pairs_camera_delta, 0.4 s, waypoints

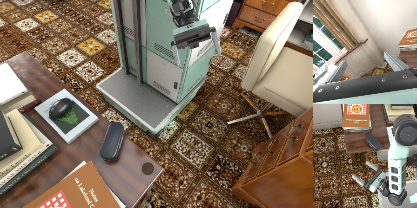R 122 -144 535, 8 85 -52, -93 24 26, 110. Camera 674, 3 -58 -81

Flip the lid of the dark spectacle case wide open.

position x=-3 y=+25 z=+35
